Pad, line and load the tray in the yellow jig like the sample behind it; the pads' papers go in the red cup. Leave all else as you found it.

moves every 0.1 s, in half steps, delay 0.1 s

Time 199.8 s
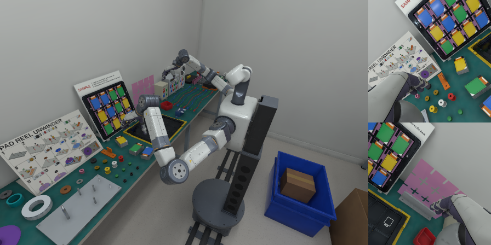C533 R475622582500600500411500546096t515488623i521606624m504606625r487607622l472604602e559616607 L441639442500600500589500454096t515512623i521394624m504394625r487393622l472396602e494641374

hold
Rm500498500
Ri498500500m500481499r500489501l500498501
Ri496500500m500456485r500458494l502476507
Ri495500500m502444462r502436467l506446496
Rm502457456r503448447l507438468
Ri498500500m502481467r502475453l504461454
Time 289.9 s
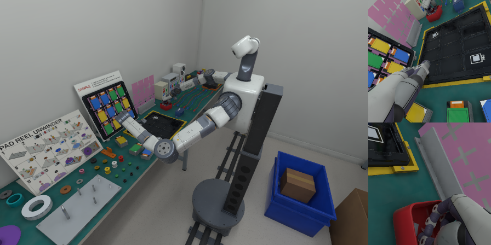C533 R466706634499597525400500497000t521538623i521544609m507545564r490542557l478541552e559618607 L426679479500600500505500400028t555396574i527359600m504346602r482355597l460376584e484639401

Rt503524490i499492493
Ri499492493
Ri499492493
Rt503521491i499492493
Rt503520491i499492493
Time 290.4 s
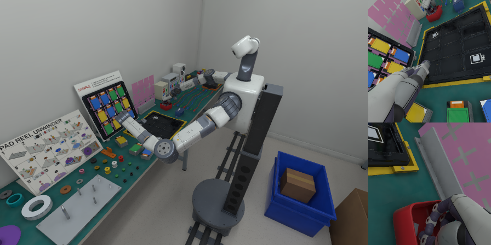C533 R466706634499597525400500497000t520541623i521545607m507545564r490542557l478541552e559618607 L426679479500600500505500400028t555396574i527359600m504346602r482355597l460376584e484639401

Rt503519492i499492493
Ri499492493
hold
Ri499493493 Li500500499
hold
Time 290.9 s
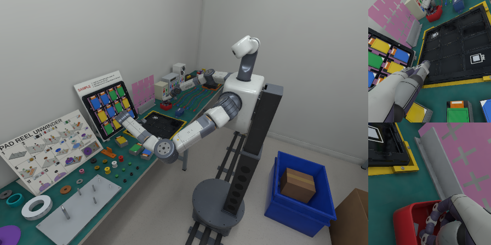C533 R466706634499597525400500497000t520544622i521545606m507545564r490542557l478541552e559618607 L426679479500600500505500400028t555396574i527359600m504346602r482355597l460376584e484639401

Ri499493493
Ri499493493 Li500496495
Ri499493493
Ri499493493
Ri499494493
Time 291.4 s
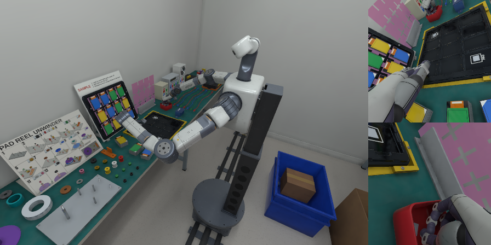C533 R466706634499597525400500497000t520546621i521544601m507545564r490542557l478541552e559618607 L426679479500600500505500400028t555396574i526360601m504346602r482355597l460376584e484639401

hold
Ri499494493
hold
hold
Ri499494493
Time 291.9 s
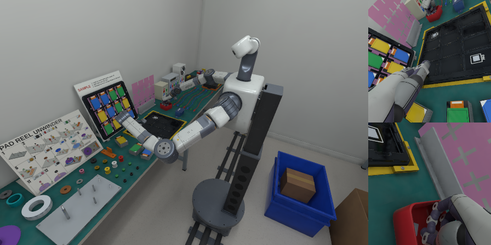C533 R466706634499597525400500497000t520547621i521545600m507545564r490542557l478541552e559618607 L426679479500600500505500400028t555396574i526360601m504346602r482355597l460376584e484639401

hold
Rt503511495
Rt505523487
Rt505523486i499494494
Rt505523486
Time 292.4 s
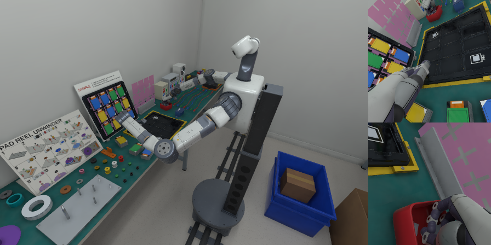C533 R466706634499597525400500497000t521550620i521547599m507545564r490542557l478541552e559618607 L426679479500600500505500400028t555396574i526360601m504346602r482355597l460376584e484639401

Rt504522486i499494495
Rt504522486
Ri499494497
Rt504521486i499494498
Rt504521486i499494498
hold
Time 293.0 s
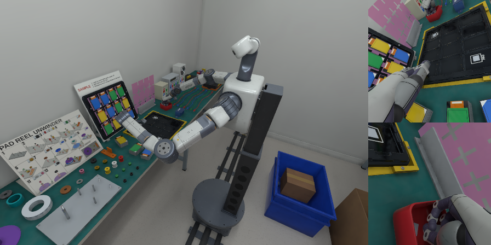C533 R466706634499597525400500497000t521554617i522549598m507545564r490542557l478541552e559618607 L426679479500600500505500400028t555396574i526359601m504346602r482355597l460376584e484639401

Rt504521486i499494498
Ri499494498
hold
Ri499494498
Rt504486506
Rt505480506
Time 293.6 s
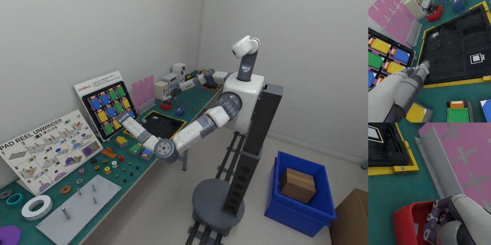C533 R466706634499597525400500497000t521555616i522550598m507545564r490542557l478541552e559618607 L426679479500600500505500400028t555396574i526359601m504346602r482355597l460376584e484639401

Rt504479506
Rt503483504i499495497
Rt498484503i499495497
Rt496486502i500495497
Ri500495496
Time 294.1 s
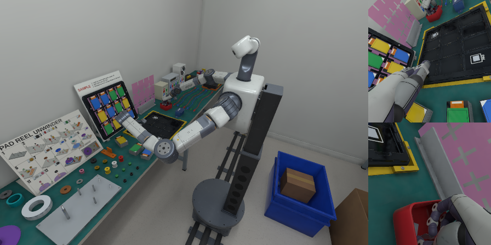C533 R466706634499597525400500497001t525527625i520541594m507545564r490542557l478541552e559618607 L426679479500600500505500400028t555396574i526359601m504346602r482355597l460376584e484639401

Rt497495500i500495496
Ri499495496
Ri499495496
Rt499500500i499496496
Ri500497497
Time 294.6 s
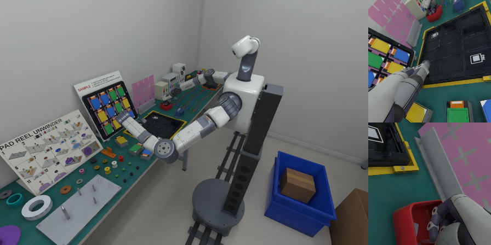C533 R466706634499597525400500497003t521520625i519533587m507545564r490542557l478541552e559618607 L426679479500600500505500400028t555396574i526359601m504346602r482355597l460376584e484639401

hold
hold
hold
Ri500500504
Ri501502505
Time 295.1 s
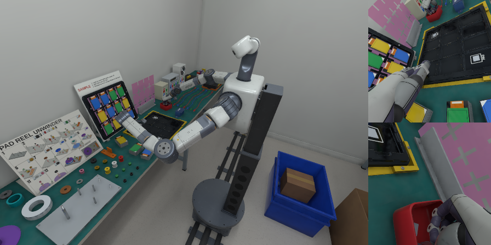C533 R466706634499597525400500497003t520520625i519531586m507545564r490542557l478541552e559618607 L426679479500600500505500400028t555396574i526359600m504346602r482355597l460376584e484639401

Ri501505508
Ri501505508
Ri501506508
Ri500506507
Ri500507507
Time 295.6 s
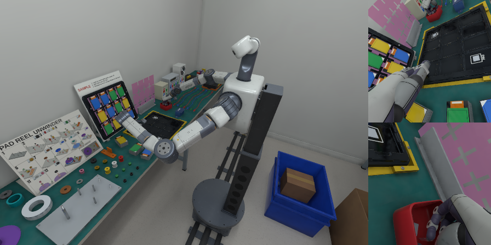C533 R466706634499597525400500497006t520520625i521537597m507545564r490542557l478541552e559618607 L426679479500600500505500400028t555396574i526359600m504346602r482355597l460376584e484639401

Ri500507507
Ri500507507
Ri500508506
Ri500508506
Ri499508506
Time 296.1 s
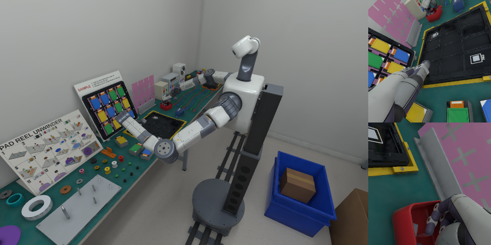C533 R465705634499597525400499497010t520520625i521546606m507545564r490542557l478541552e559618607 L426679478500600500505500400028t555396574i526359600m504346602r482355597l460376584e484639401

Ri499509506
Ri499509505
Ri500509505
Ri502508504
Ri501502503
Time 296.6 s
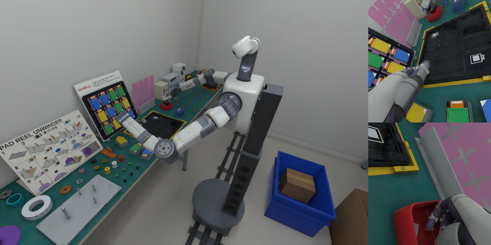C533 R466706634499597525400500497016t520521625i520558612m507545564r490542557l478541552e559618607 L426679479500600500505500400028t555396574i526359600m504346602r482355597l460376584e484639401

Ri500499502
Ri500498502
Ri500500502
Ri500501502
Ri500502502
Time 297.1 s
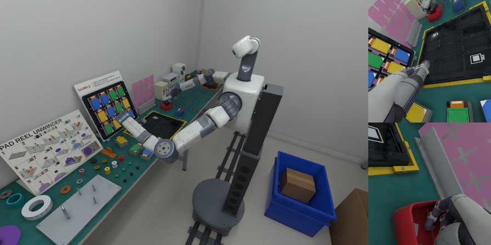C533 R466706634499597525400500497017t520520625i521559616m507545564r490542557l478541552e559618607 L426679478500600500505500400028t555396574i526359600m504346602r482355597l460376584e484639401

Ri500502502
Ri500502502
Ri500502502
Ri500502502
Ri500503502
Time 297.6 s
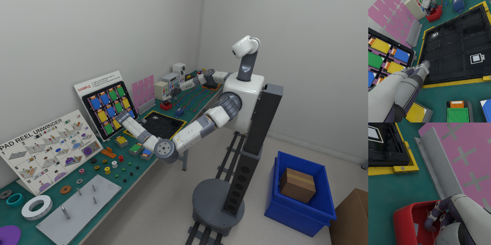C533 R466706634499597525400500497018t520520625i521563620m507545564r490542557l478541552e559618607 L426679478500600500505500400028t555396574i526359600m504346602r482355597l460376584e484639401

Ri500503502
Ri500503502
Ri500503502
Ri500503502
Ri500503502 Li500500499
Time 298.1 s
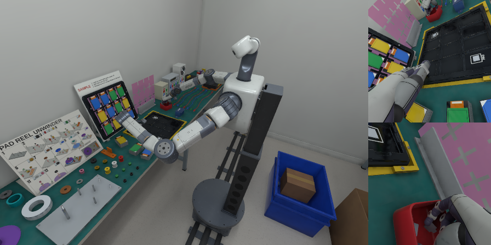C533 R466706634499597525400500497021t520520625i521568623m507545564r490542557l478541552e559618607 L426679478500600500505500400028t555396574i526359600m504346602r482355597l460376584e484639401

Ri500503502
Ri500503502
Li501496495
hold
Ri500501500
